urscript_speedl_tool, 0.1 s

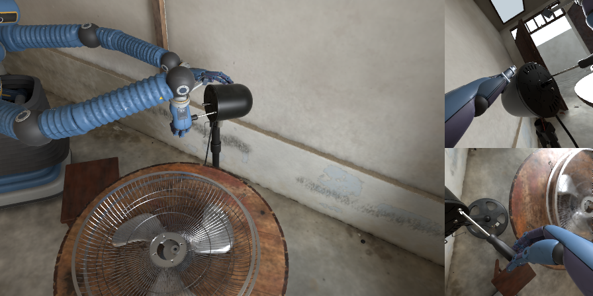R -128 762 849, -33 71 62, 27 70 -66, 20, tips 13 28 144, 25 63 143, 6 64 144, -10 53 137. L -19 809 1047, 49 68 -54, -74 66 15, 18, tips 62 -120 84, 32 -153 119, -17 -152 126, -24 -142 126. Camera 1616, 3 73 68, 100 -5 0

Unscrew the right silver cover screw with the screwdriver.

speedl(in_tool([0.000, 0.003, -0.030, -0.75, -0.17, 0.01]), a=5) # right
rq_move(245) # right
set_thumb([0.000, 0.000, 0.000]) # right
set_index([0.000, 0.000, 0.000]) # right
set_middle([0.000, 0.000, 0.000]) # right
set_ring([0.000, 0.000, 0.000]) # right
speedl(in_tool([0.002, 0.000, 0.001, 0.00, 0.00, 0.00]), a=5) # left
rq_move(249) # left
set_thumb([0.000, 0.000, 0.000]) # left
set_index([0.000, 0.000, 0.000]) # left
set_middle([0.000, 0.000, 0.000]) # left
set_ring([0.000, 0.000, 0.000]) # left
